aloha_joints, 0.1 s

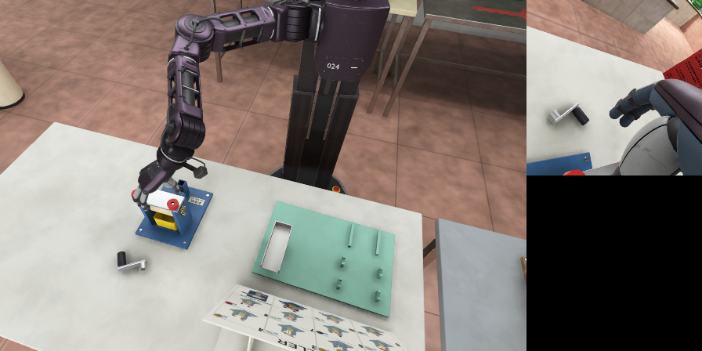R joints 104 55 -120 73 64 -67 80, 579 -448 225, -3 -4 -100, 58 -81 1, 69, tips 12 -1 105, 20 79 105, 5 80 105, -9 35 55, -18 34 49. Torso joints 758. Base. Camera 960 -182 860, -60 -3 -80, -9 100 3
[1.818, 0.965, -2.092, 1.274, 1.119, -1.176, 1.401, 0.85, 0.012, -0.001, 0.105, 0.020, 0.079, 0.105, 0.005, 0.080, 0.105, -0.009, 0.035, 0.055, -0.018, 0.034, 0.049, 0.758, 0.000, 0.000, 0.000]

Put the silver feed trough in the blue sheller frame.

[1.808, 0.950, -2.062, 1.342, 1.112, -1.072, 1.209, 0.85, 0.012, -0.001, 0.105, 0.020, 0.080, 0.105, 0.005, 0.080, 0.105, -0.009, 0.034, 0.055, -0.018, 0.034, 0.049, 0.758, 0.000, 0.000, 0.000]
